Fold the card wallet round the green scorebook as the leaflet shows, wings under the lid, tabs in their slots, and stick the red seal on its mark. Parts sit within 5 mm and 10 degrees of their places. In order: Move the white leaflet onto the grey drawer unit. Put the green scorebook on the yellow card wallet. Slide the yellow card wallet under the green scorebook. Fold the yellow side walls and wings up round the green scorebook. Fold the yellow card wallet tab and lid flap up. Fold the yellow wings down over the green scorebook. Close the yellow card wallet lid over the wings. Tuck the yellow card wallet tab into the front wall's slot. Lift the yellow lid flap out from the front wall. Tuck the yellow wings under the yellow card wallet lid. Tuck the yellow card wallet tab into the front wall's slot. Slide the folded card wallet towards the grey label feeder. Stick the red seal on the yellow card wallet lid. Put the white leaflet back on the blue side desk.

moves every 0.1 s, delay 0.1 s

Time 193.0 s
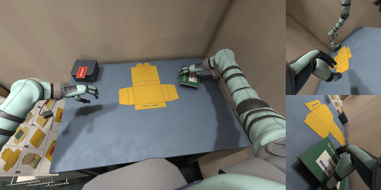C556 R571645385504598521404498526081t512481599i518597600m503596602e590595300 L448621329534593515416537460026t513480605i517441605m503441605e390598247 E483550

R490472494500507500500
R477466488500513500500
R466467483500517500500
R460474481500518501500
R456482480500518501500
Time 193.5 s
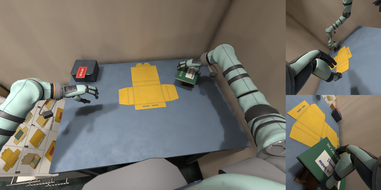C556 R560630380509598520412499547081t513481599i517597600m503595602e596597293 L448621329534593515416537460026t513480605i517441605m503441605e389598246 E483550

R454489479500518501500e490514495
R453494479500518501500e482517497
R453498479500518501500e475519499
R453502479500518501500e468520499
R454507479500518501500t499514504i500489504e463522498
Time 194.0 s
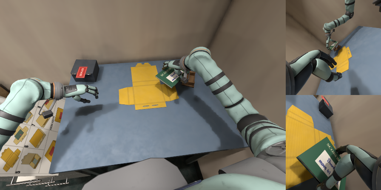C556 R534627369515598516433498575081t513481599i517597600m503595602e586607290 L448621329534593515416537460026t513480605i517441605m503441605e390598246 E483550

R456512480500518500500
R459520481500518500500
R465525484500518500500
R475528488500518500500
R485525493500518500500t499512504m500494501
